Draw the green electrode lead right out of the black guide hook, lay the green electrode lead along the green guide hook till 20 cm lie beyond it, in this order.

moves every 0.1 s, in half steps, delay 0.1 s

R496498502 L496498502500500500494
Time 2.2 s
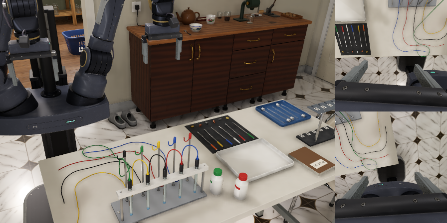C530 R401610480500600500406500465110e362548548 L498606521500600500406500465110e454547586

L489514491496502499500
L477536475491504498484
L465560457487508497500
R497500500 L457576445484510497473
L454584440481510497500
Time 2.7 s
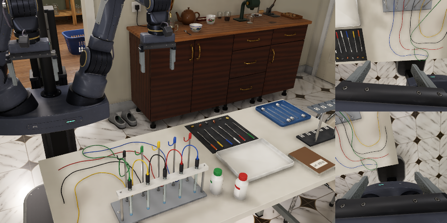C530 R401610480500600500406500465110e362548548 L493615515501600494405499469089e454547586

L451588437479512497489
L452588436476512498500
L455586436474512496487
L456588434474512496500
L456586434473514495486
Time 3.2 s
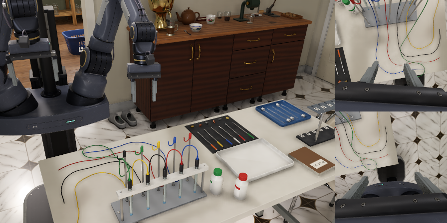C530 R401610480500600500406500465110e362548548 L483635500502597477402496478059e457547581

L458586433473516495500
L460584432473516495490
L462586431470516495500
L463584429467516496500
L467580430465518494500
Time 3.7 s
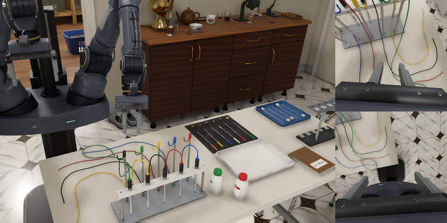C530 R401610480500600500406500465110e362548548 L472660480500588452400496494036e465551564

L472574431464518493500
L479568438470516495500
L486558446481510497500
L494538464491504498500
L496516483
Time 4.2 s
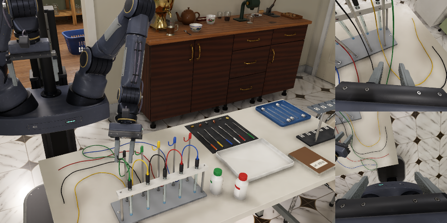C530 R401610480500600500406500465110e362548548 L467678465495575434400500506036e477565544

hold
R497498503
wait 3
L497498503
hold
hold
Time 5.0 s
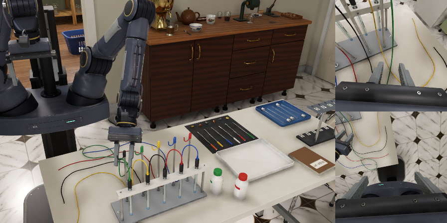C530 R401610480500600500406500465110e362548548 L467679464496575433400500507036e477567540

L498498499
L496510489
L495522478
L496528473500502500500
L496526473
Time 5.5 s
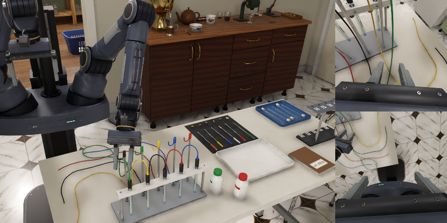C530 R401610480500600500406500465110e362548548 L466682461496575434400500507036e477569537

L495524478497502500500
L496522480
L496512489
hold
hold
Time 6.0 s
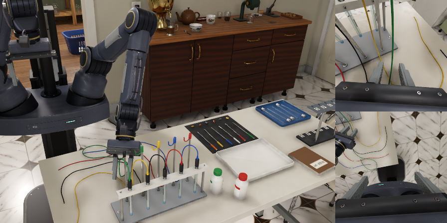C530 R401610480500600500406500465110e362548548 L466687456495574433400500508036e479575531

L499498502500500500464
hold
hold
hold
hold
hold
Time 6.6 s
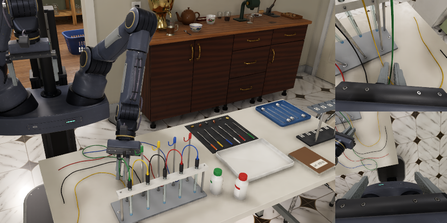C530 R401610480500600500406500465110e362548548 L466687456494574433400500508004e479575531

hold
hold
L491486523504500498500
L484470547507498498500
L479450561508498499500
L478438566510498498500
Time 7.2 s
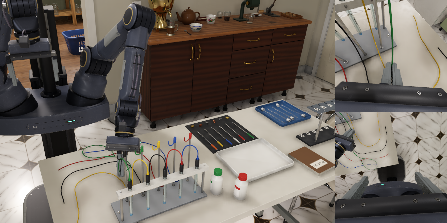C530 R401610480500600500406500465110e362548548 L465685460495575435400500507002e476571533

L481426560511498499500
L484418547510498501500
L493410530508498499500
L502406520507498498500
L513404509506498500500
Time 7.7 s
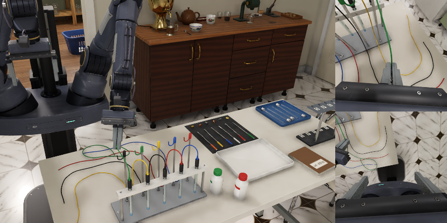C530 R401610480500600500406500465110e362548548 L461666473497580441400500505002e465554552

L527408502506498500500
L545414496506498500500
L558426494507498501500
L573444494507498501500
L583462492508498499500
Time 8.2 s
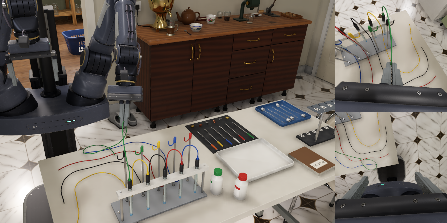C530 R401610480500600500406500465110e362548548 L470644474498584445400500504002e461549569

L590488493
L588514496506498500500
L574532500
L555536500
L528524501
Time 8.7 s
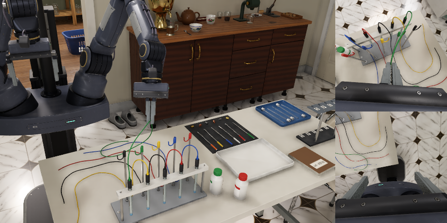C530 R401610480500600500406500465110e362548548 L491643472499587450400500502002e467552564

hold
L499498502
hold
hold
hold
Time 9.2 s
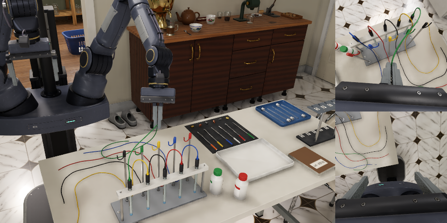C530 R401610480500600500406500465110e362548548 L495646472499586450400500502002e469554562

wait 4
L497514503
L498530506
L499540507
L499542507501498498500
L500544506
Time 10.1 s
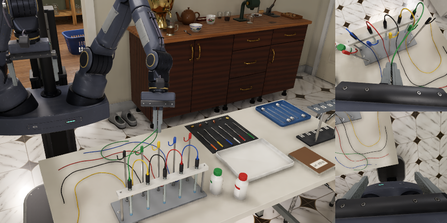C530 R401610480500600500406500465110e362548548 L496651472499587450400500502002e471555561

L499546504500500500500
L499550502
L496554499
L491552492497500500500
L482554487493500499500
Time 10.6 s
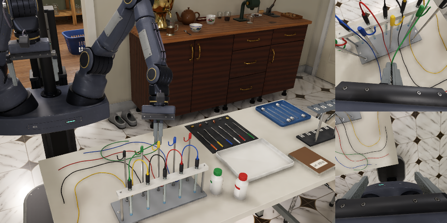C530 R401610480500600500406500465110e362548548 L496664473499587450400500502002e476560556

L471552478487500500500
L461548469482500500500
L459540465479500500500
L460530466480500499500
L474514478487500500500
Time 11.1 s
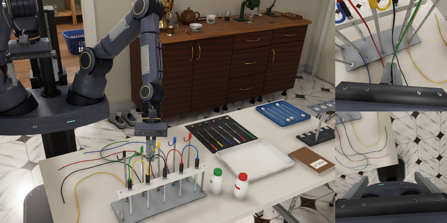C530 R401610480500600500406500465110e362548548 L489677466499580440400500502002e485569551

hold
L497498500
hold
L499498502500500500526
hold
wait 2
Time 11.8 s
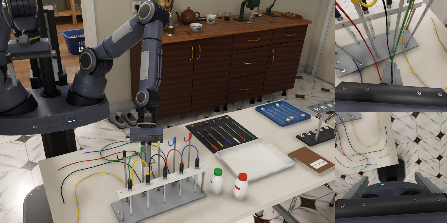C530 R401610480500600500406500465110e362548548 L486679464499577436400500502002e489573550

hold
hold
hold
hold
L497496503500500500519
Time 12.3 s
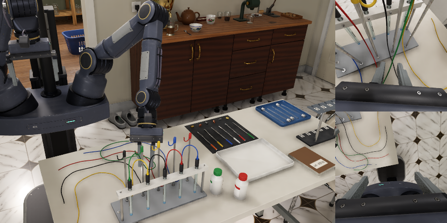C530 R401610480500600500406500465110e362548548 L486679464499577436400500502028e489573550

L497478516
L498458530500500500537
L498432543
L500416547500500500540
L499404544500500500534
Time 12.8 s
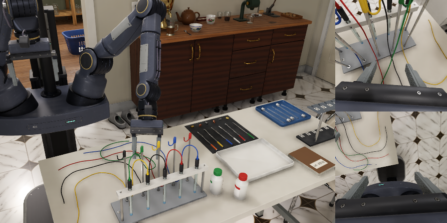C530 R401610480500600500406500465110e362548548 L486672469499577436400500502075e486567557

L498398540500500500521
L497398531
L498400524
L499410517
L497430513
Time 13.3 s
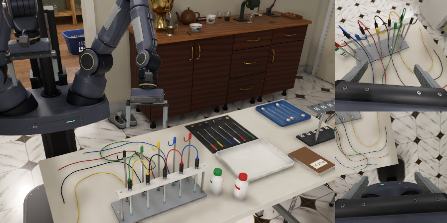C530 R401610480500600500406500465110e362548548 L486647478499577436400500502110e470553575

L498460506
hold
hold
hold
L497498503
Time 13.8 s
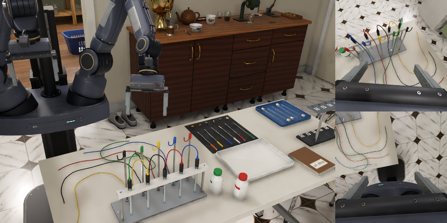C530 R401610480500600500406500465110e362548548 L486638479499577436400500502110e464550579

hold
hold
hold
hold
hold
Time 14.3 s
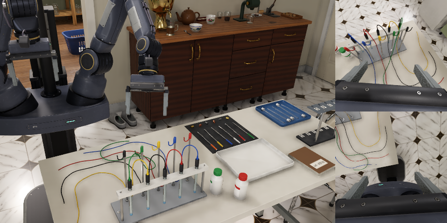C530 R401610480500600500406500465110e362548548 L486638480499577436400500502110e464550579

hold
hold
hold
hold
hold
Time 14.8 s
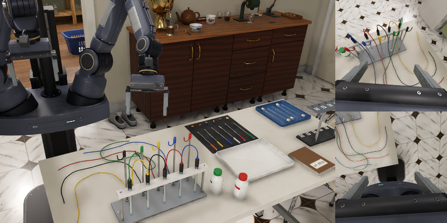C530 R401610480500600500406500465110e362548548 L486638480499577436400500502110e464550579

done
